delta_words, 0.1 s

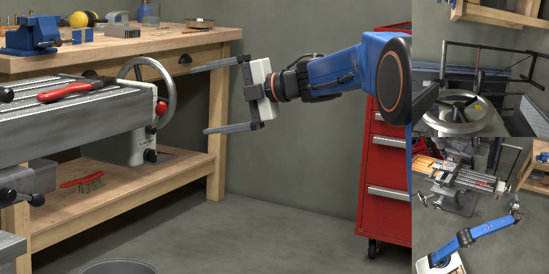R 5 298 1505, -85 27 44, 24 96 -14, 128. Camera 1186, 1 25 97, 100 -3 0

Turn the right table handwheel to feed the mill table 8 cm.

done
